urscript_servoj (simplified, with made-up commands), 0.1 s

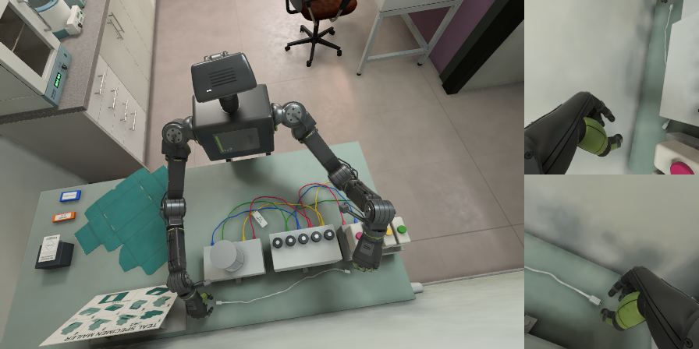R joints 43 19 -21 61 35 -64 15, 646 -222 44, -7 26 -96, 100 -5 -9, 13, tips 15 27 124, 15 67 126, 7 43 74, -10 40 66, -21 39 59. L joints 51 32 -2 89 41 -99 -41, 583 365 282, 21 28 -94, -77 64 2, 14, tips 15 -27 124, 16 -67 125, 7 -44 74, -10 -40 66, -21 -39 60. Torso joints 461. Base. Camera 626 80 1175, -42 -1 -91, 14 99 -7
right: servoj([0.7557, 0.3282, -0.3627, 1.0628, 0.6043, -1.1221, 0.2687])
right: rq_move(219)
right: set_thumb([0.015, 0.027, 0.124])
right: set_index([0.015, 0.067, 0.126])
right: set_middle([0.007, 0.043, 0.074])
right: set_ring([-0.010, 0.040, 0.066])
right: set_little([-0.021, 0.039, 0.059])
left: servoj([0.8858, 0.5499, -0.0357, 1.5617, 0.7160, -1.7269, -0.7080])
left: rq_move(218)
left: set_thumb([0.015, -0.027, 0.124])
left: set_index([0.016, -0.067, 0.125])
left: set_middle([0.007, -0.044, 0.074])
left: set_ring([-0.010, -0.040, 0.066])
left: set_little([-0.021, -0.039, 0.060])
set_torso([0.461])
set_base([0.000, 0.000, 0.0000])

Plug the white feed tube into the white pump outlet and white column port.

right: servoj([0.7533, 0.3128, -0.3703, 1.0577, 0.5893, -1.1134, 0.2814])
right: set_middle([0.007, 0.044, 0.073])
right: set_little([-0.021, 0.040, 0.059])
left: set_thumb([0.015, -0.026, 0.124])
left: set_index([0.015, -0.067, 0.125])
